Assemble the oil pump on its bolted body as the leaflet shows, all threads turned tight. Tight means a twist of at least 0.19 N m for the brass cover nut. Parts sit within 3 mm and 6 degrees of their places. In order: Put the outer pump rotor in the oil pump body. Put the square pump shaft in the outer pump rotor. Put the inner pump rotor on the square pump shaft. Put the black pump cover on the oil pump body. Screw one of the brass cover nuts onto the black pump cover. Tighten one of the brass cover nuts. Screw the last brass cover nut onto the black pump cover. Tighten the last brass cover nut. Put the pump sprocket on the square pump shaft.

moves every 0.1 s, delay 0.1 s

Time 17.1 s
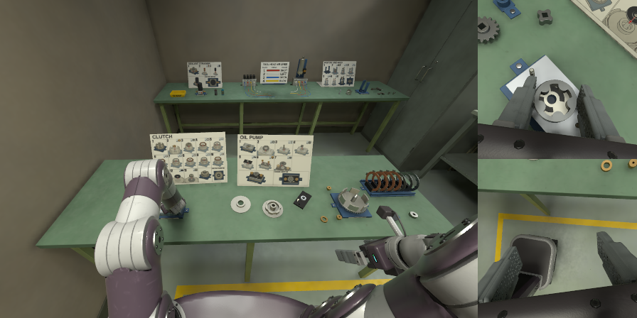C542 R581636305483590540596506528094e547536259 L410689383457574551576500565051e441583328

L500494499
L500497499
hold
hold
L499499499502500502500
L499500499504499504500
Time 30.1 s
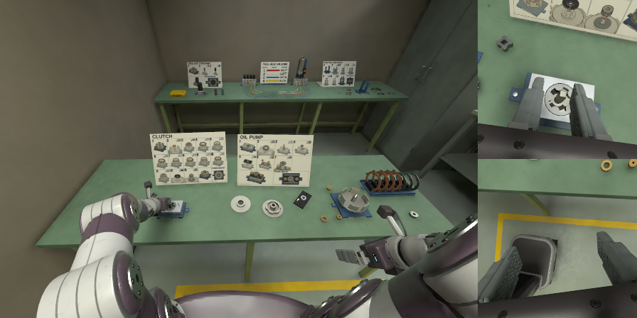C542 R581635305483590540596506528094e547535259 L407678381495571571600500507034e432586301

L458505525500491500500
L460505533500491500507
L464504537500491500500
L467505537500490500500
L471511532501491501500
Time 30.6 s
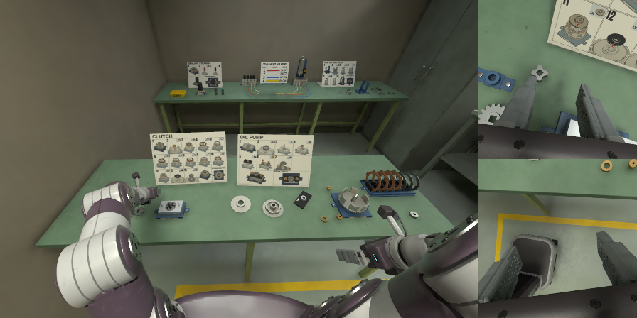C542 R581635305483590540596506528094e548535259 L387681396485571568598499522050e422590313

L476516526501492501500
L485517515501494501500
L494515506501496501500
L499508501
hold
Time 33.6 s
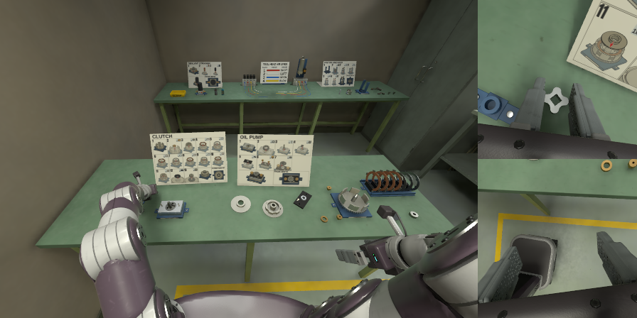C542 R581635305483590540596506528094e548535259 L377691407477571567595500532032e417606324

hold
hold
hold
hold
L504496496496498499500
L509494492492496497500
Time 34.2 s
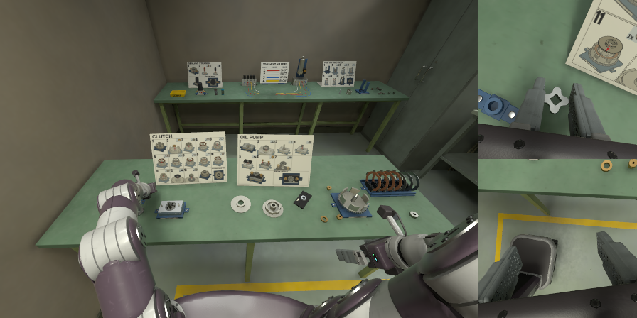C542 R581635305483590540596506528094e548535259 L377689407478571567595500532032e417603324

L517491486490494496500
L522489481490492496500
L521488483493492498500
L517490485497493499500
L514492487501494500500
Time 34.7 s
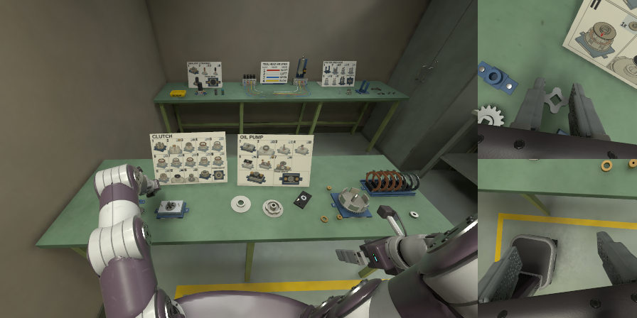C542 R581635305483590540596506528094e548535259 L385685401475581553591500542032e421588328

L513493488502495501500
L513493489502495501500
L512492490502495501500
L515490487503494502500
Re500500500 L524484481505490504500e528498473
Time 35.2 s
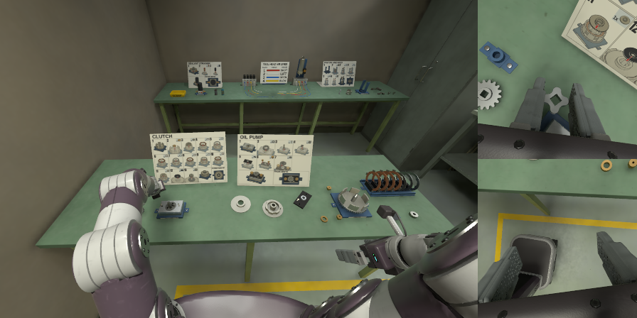C542 R581635305483590540596506528094e548535259 L392681396469579553586500551032e429587320

L531481475507486505500
L535485473506485504500
L532494475504487503500
L519506483501490502500e516503496
L508513492500494501500e507506505
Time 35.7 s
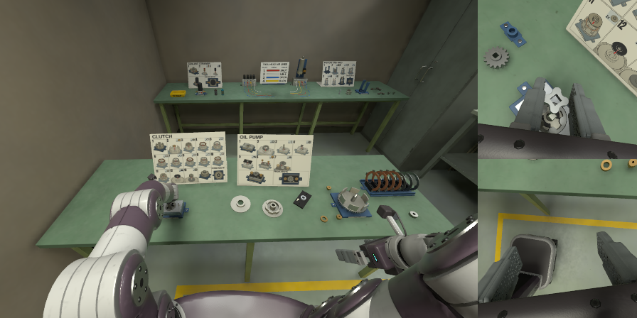C542 R581635305483590540596506528094e547535259 L407674385452571552573499568032e444586306

L502510498500497500500
hold
hold
hold
L500501499
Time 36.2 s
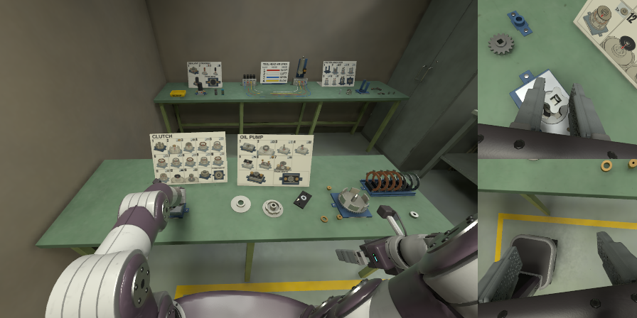C542 R581635305483590540596506528094e547535259 L409678383449571549569499573032e446588307

L499503499
L499503499499500500500
L500502499
L500502499
L500503500
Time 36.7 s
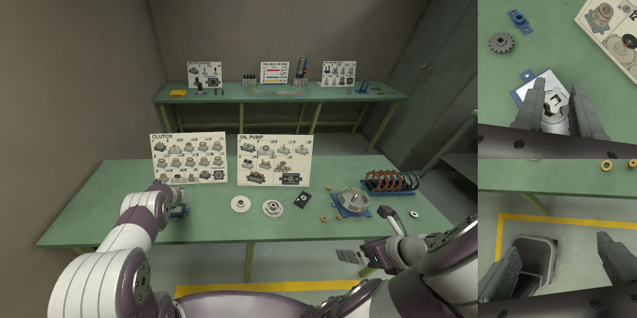C542 R581635305483590540596506528094e547535259 L409679383449571548569500573032e446589307

L500505499
L500506499
L500509499e499506504
L500512499e499507506
L500512499e499507506
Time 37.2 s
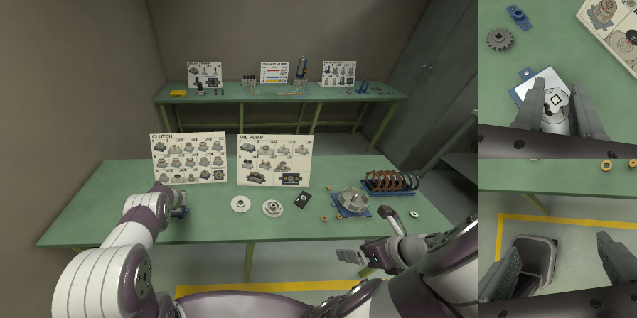C542 R581635305483590540596506528094e547535259 L409683383449571548569500573032e446591309

L500510500501501500500e499508504
L500507500e499507502
Re499501499 L500506499e500507500
L500503499500500500500e500504501
L500503499e500503501
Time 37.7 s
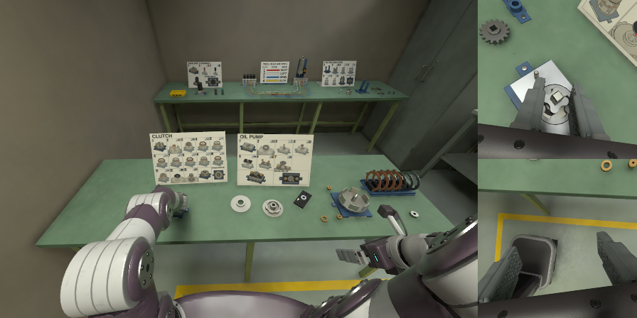C542 R581635305483590540596506528094e547535259 L409688383449571549569500572032e446594310

L500503499e500503501
L500503499e500504500
Re502498501 Le500503499
hold
hold
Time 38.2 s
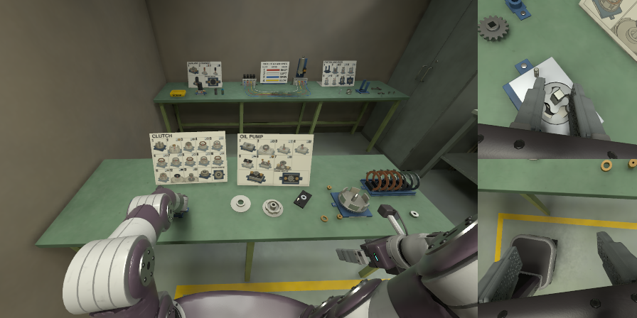C542 R581635305483590540596506528094e547535259 L409690383449571549569500572032e446596311

hold
L500499499500500500510
L499499499500500500507
hold
hold
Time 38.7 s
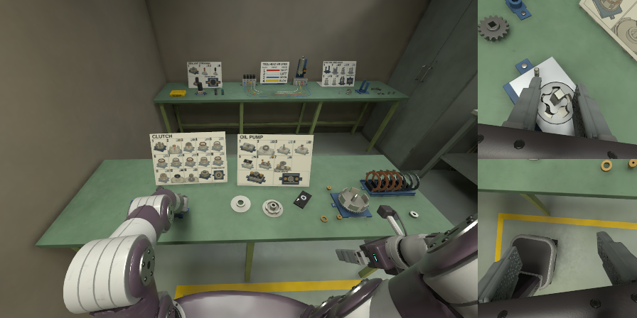C542 R581635305483590540596506528094e547535259 L409690383449571549569500572039e445597311

L500498499
L500494499
L501488499
L503482497
L505478494
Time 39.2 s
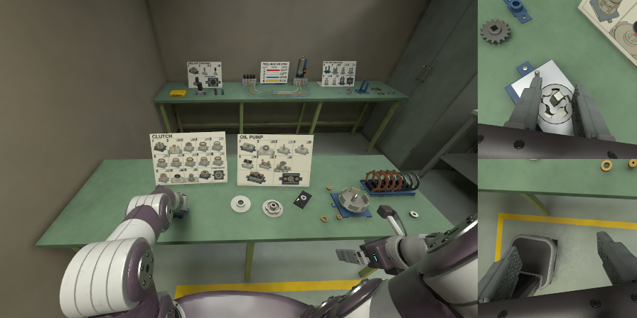C542 R581635305483590540596506528094e547535259 L409687383449571549569500572039e446595310

L506480493
L505486494
L502493497
hold
hold
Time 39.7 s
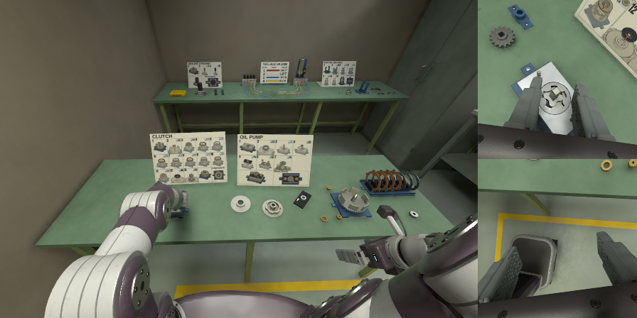C542 R581635305483590540596506528094e547535259 L411680381449571549569500572039e447587307

L500499499
hold
B504495500
B509485500
B516475500
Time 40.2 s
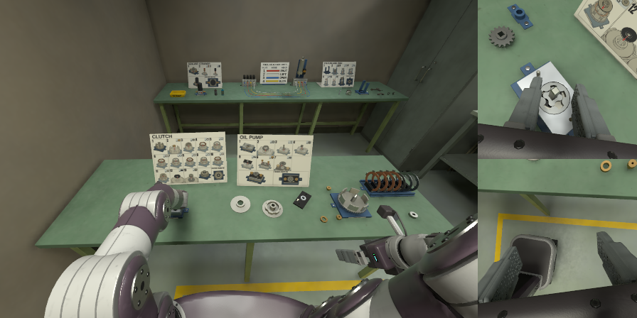C541 R581635306483590540596505528094e548535259 L412680381449571549569500572039e448587307

B522465499
B528457499
B532451500
B534447500
B535444499
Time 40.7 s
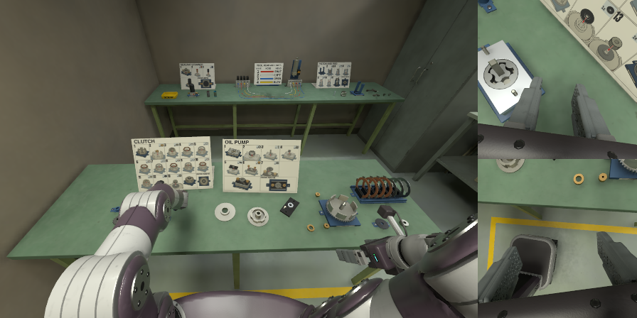C542 R581635305483590540596506528094e545535257 L411680381449571549569500572039e444587305

B536444499
B534447499
B531451499
B527457500
B523465500
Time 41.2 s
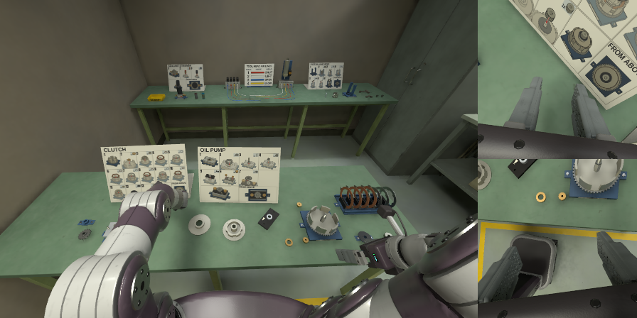C542 R581636305482590540596506528094e544535257 L411680380449571549569500572039e444587305

B517475500
B510485500
hold
hold
hold
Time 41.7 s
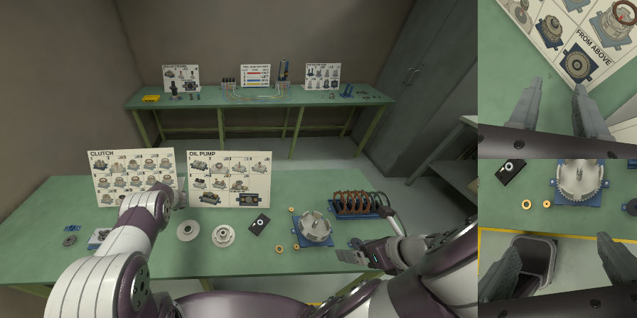C542 R580635305482590540596506529094e546535258 L410680380449571549569500572039e446587306

hold
hold
hold
hold
hold
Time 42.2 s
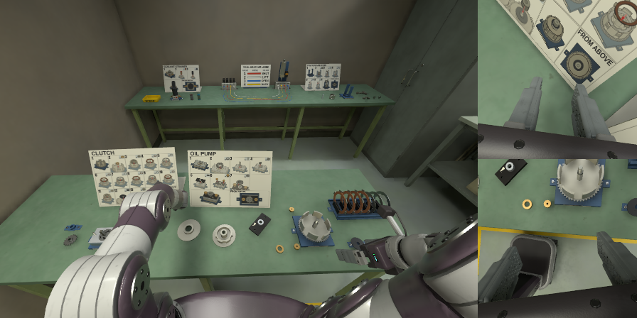C542 R581635305483590540596506528094e547535259 L411680381449571549569500572039e447587307

L508499498500503500500
L520499497500506500500e506495496
Re502498501 L534499496500510499500e510491497
Re501500500 L543499495499514499503e513489495
Re499502500 L551500494499517499500e516490493
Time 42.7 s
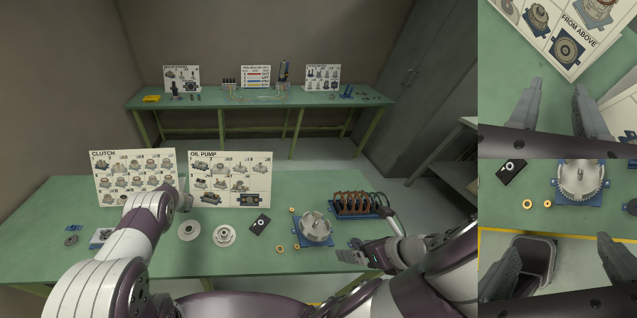C542 R581636305483590540596506529094e548535259 L422680380455571554577500564039e450586305

L556500493499518499500e517492492
Re501500500 L558500493499518499500e518491494
L558500493498518499500e518493494
L559501493498519499500e517496492
Re500501500 L559501492498519499503e516497493
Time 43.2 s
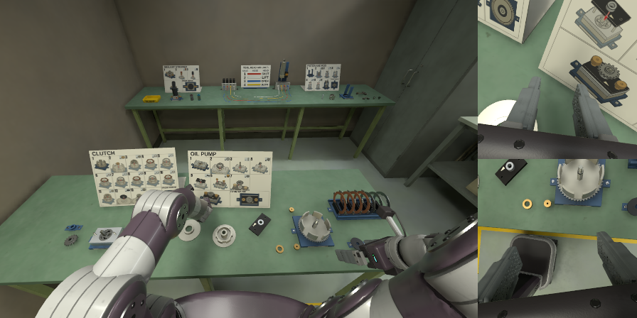C542 R581636305483590540596506528094e548535259 L451680376474573563593501537042e459581302

Re500502500 L559500492498519499500e517495496
L559500492498519499500e517497496
L559500492498519499500e517500495
L559500491498519499500e516501495
L559499491498519499500e517502496
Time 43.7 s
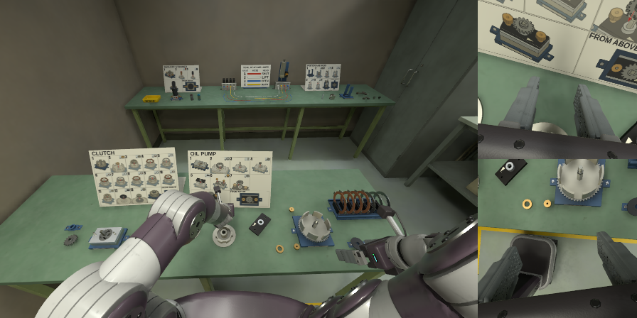C542 R581636305483590540596506528094e547535259 L482680372496575566600501504045e468579299

L559500491499519499500e517503497
L559502491499519499500e518504499
L558504490498519499500
L554509491498518499500
L546513491498517499500
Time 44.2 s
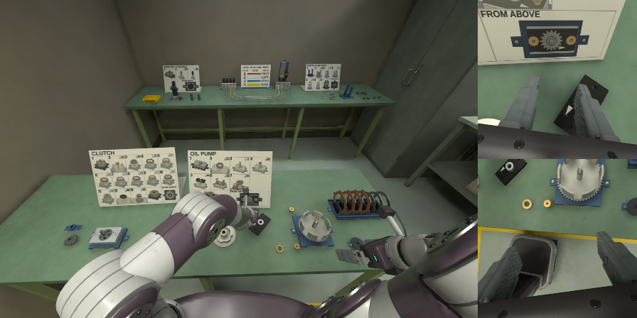C542 R581636305483590540596506528094e547535259 L512682368518577561596501472045e478581299

L530515494499513499500
L514515497500508499500
L504510498
hold
hold
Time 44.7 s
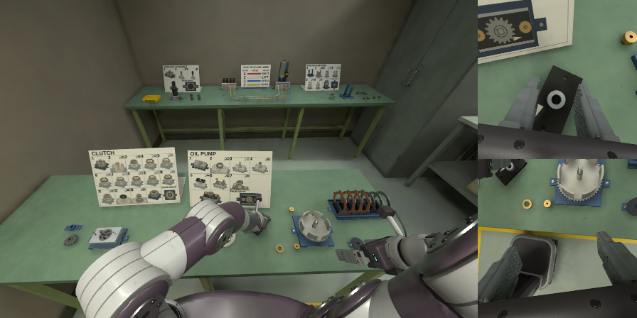C542 R581636305483590540596506528094e547535259 L523689366527578557590500457045e482589299

L500499500
L500500500
L500504500
L501509501500500500496
L502515501
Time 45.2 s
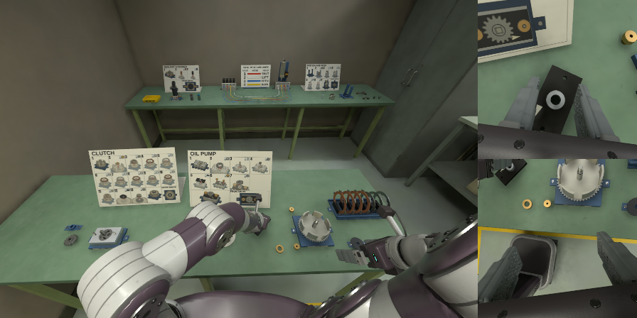C542 R581636305483590540596506528094e547535259 L523690366527578557590500457045e482590299

L503519500
L501517500
L500513499
L499507499500500500500
hold
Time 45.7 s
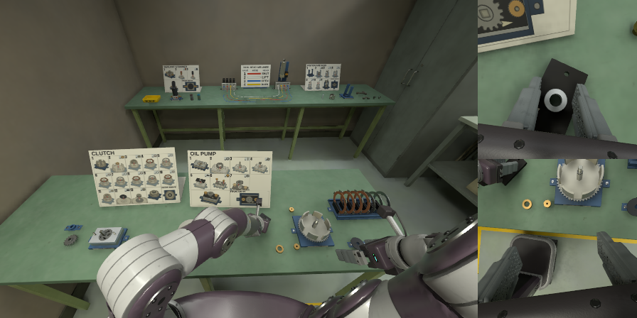C542 R581636305483590540596506528094e547535259 L525699366527578557590500457041e484598301

hold
L499499500500500500480
hold
hold
hold
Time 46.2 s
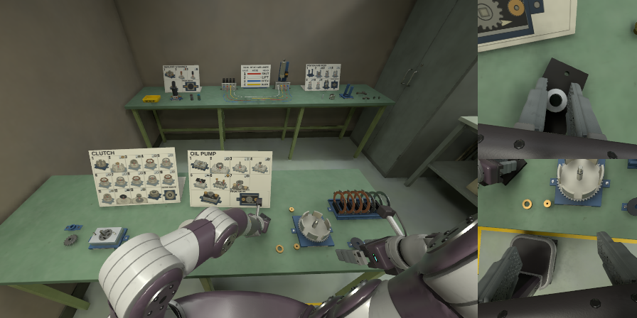C542 R581636305483590540596506528094e547535259 L525699367527578557590500457027e484598301

L499499499
L499494499500500500491
L499489499
L500482500
L499478499
L499480499
L499485500
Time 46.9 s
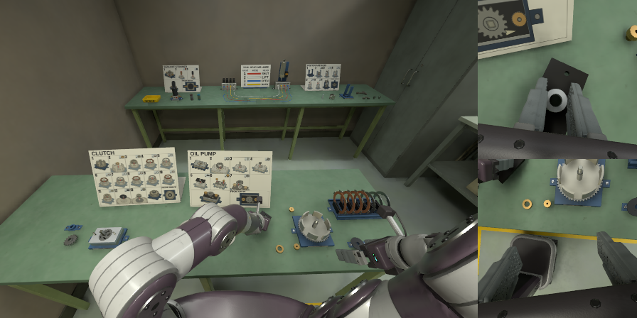C542 R581636305483590540596506528094e547535259 L525693366527578557590500457027e483593300

L500492500
hold
hold
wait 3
L498499500
hold
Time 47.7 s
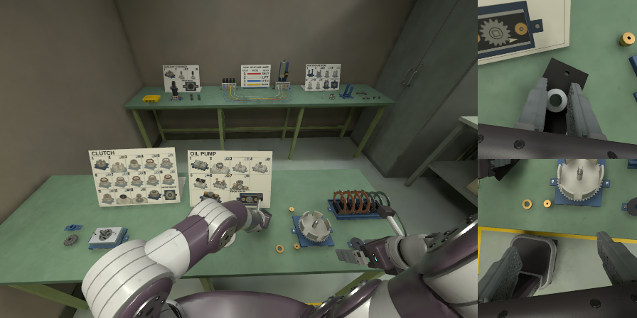C542 R581636305483590540596506528094e547535259 L525689367527578557590500457027e483589300

hold
hold
L487498499500496500500
L475496499500491500500
L466495499500488500500
L461495499500486500500
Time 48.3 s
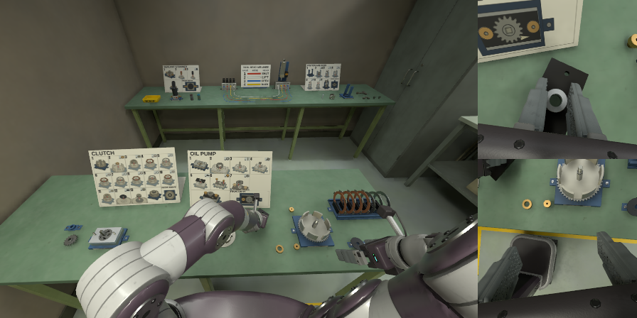C542 R581636305482590540596506528094e547535259 L520688366524578558593500462027e481588300

L455495499500483500500
L450494499500481500500
L448493498501481501500
L448494498501480501500
L448494498500480501500
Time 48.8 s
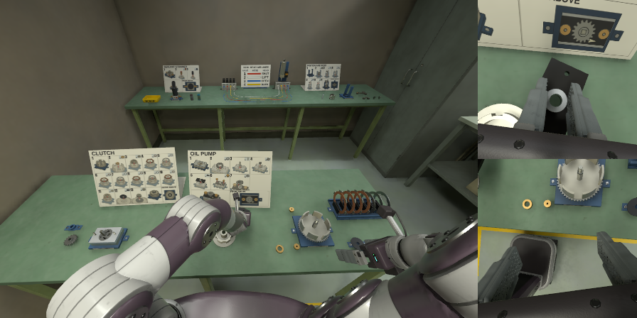C542 R581636305482590540596506528094e547535259 L497686366506578563600499491027e474582298

L447494498500480501500
L447494497500480500500
L448493497500480500500
L448493497500480501500
L448493497500480501500
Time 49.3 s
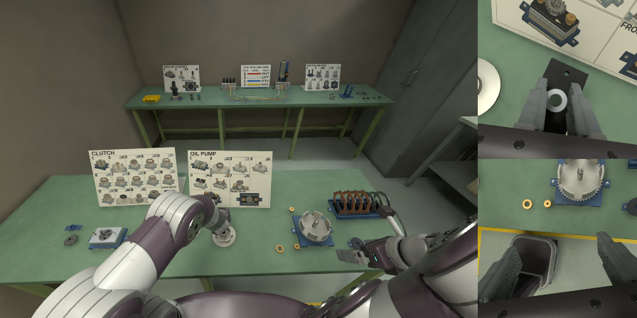C542 R581636305482590540596506528094e547535259 L471683365485578561597499525027e467578298

L449494496500480501500
L449494495500480501500
L448493496500480501500
L449493495500480501500
L450493496500480501500
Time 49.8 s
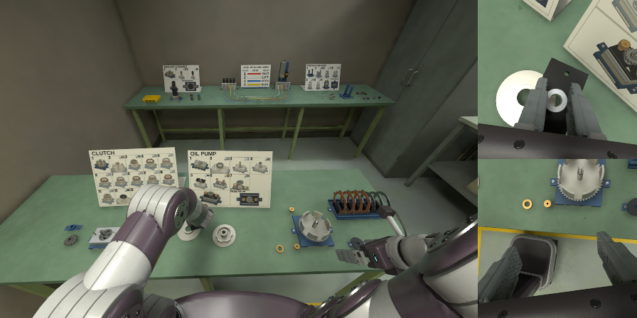C542 R581635305483590540596506528094e547535259 L444680363464578552582500557027e459574300

L449493496500480501500
L449494495500480500500
L450493494500481500500
L451493494500481501500
L451493494500480501500
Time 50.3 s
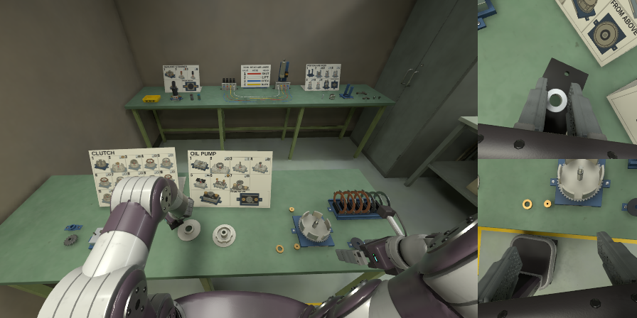C542 R581635305483590540596506528094e547535259 L418677361449578536557499582027e450572305

L451493495500480501500
L451493495500481501500
L452493494500481501500
L452492494501480501500
L453493494500480501500
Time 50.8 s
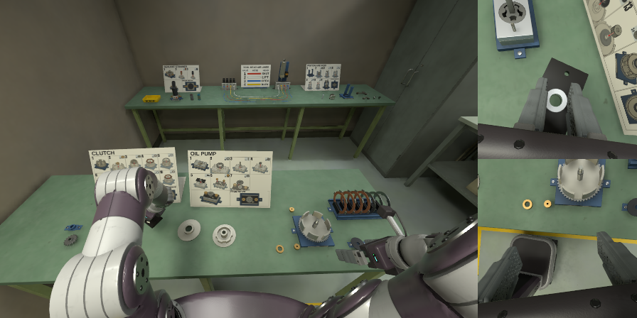C542 R581635305483590540596506528094e547535259 L392674358439578516526500597027e439573311

L453493495500481500500
L453495495500481500500
L453497494501481501500
L455502494500482501500
L460506495500483501500
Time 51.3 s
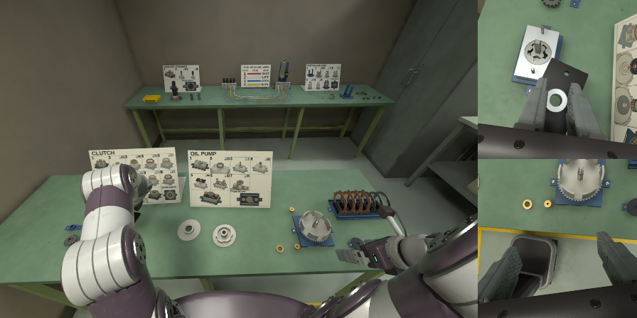C542 R581635305483590540596506528094e548535259 L368672356437578494491500600027e426577316

L473511496500487501500
L487513497501492501500
L496509498501496501500
hold
L501498499500500500500
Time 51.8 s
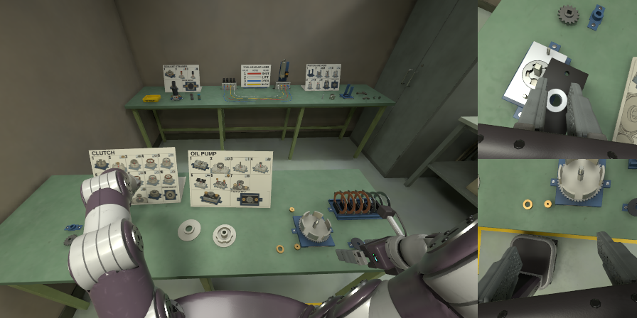C542 R581635305483590540596506528094e548535259 L355677354439577482471499596027e419587320

hold
hold
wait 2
L501498499
L502498499
hold
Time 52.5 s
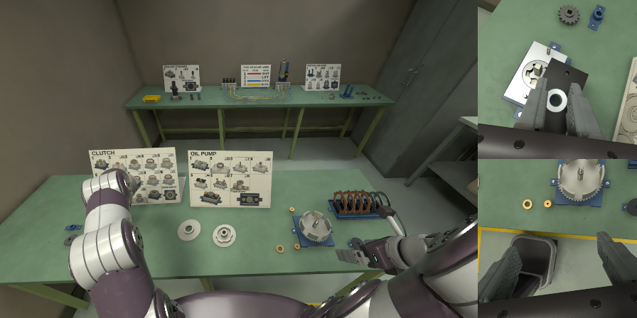C542 R581635305483590540596506528094e548535259 L355677354439577482471500596027e418588320

hold
hold
L495498493
L490498486
L485499481
L484500479
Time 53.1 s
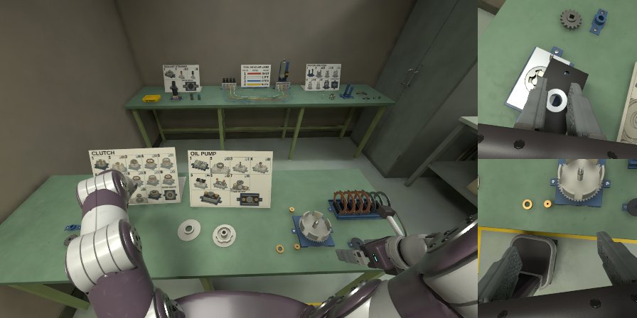C542 R581635305483590540596506528094e548535259 L353677351439577482471499596027e417587319

L485500481
L488501484
L494502490
L499503496
L501503499
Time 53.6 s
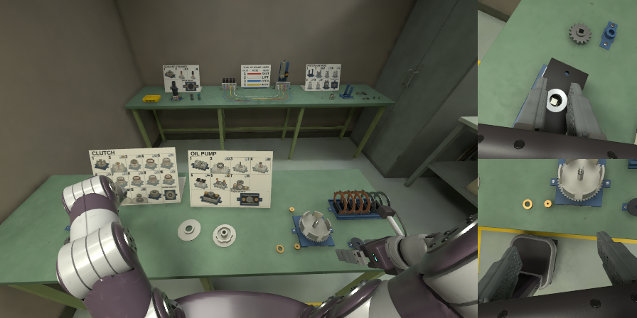C542 R581635305483590540596506528094e548535259 L347679343439577482471500596027e413586315

L501504500
L501504500
L500504500
L500502499
L501501499
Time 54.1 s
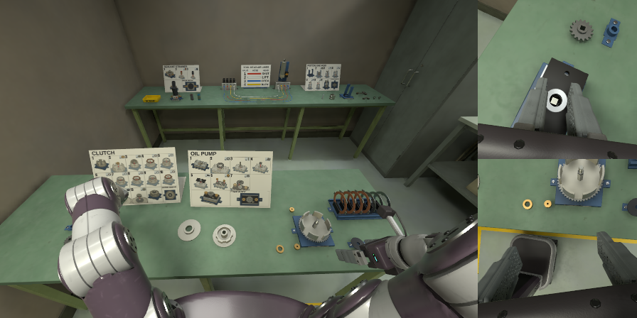C542 R581635305483590540596506528094e548535259 L346681343439577482471500596027e412588316

hold
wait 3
L501499499
L501500499
L501502499
L500504499
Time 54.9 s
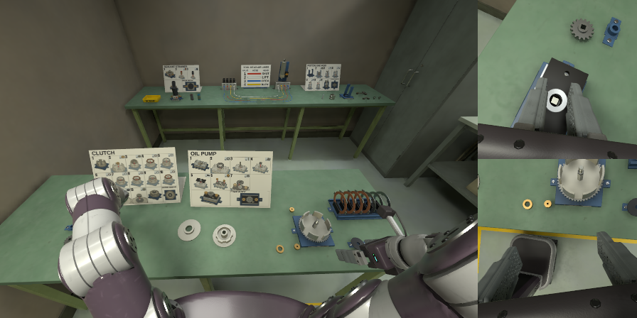C542 R581635305483590540596506528094e548535259 L347682343439577482471500596027e412589316

L500506499
L501507499
L501507499
L501505499
L501503499
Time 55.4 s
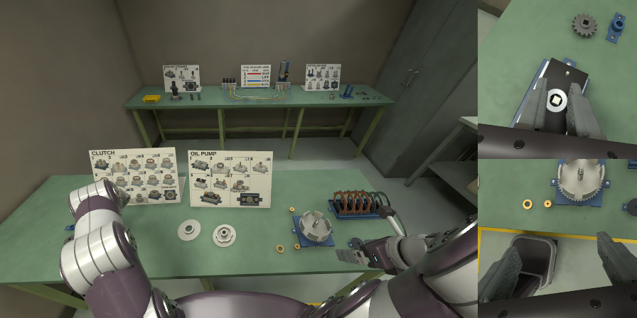C542 R581635305483590540596506528094e548535259 L346686343439577482471500596027e412592317

L501502499
L501501499
hold
hold
L501499499500500500510
